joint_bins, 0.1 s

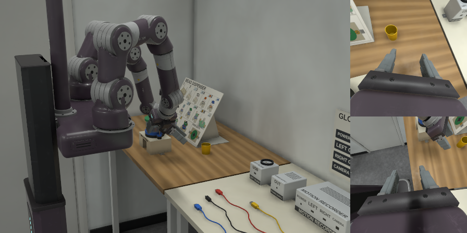R joints -25 5 67 93 98 39 22, 315 85 237, 0 69 -72, 100 0 0, 56. L joints 22 34 77 53 121 36 19, 514 250 108, 66 -28 -70, -39 -92 0, 64. Torso joints 853. Base. Camera -301 -1433 803, 40 87 -30, 91 -42 0

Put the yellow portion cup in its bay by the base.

128 128 128 128 128 128 128 151 122 139 124 115 147 118 129 175 128 128 128 128
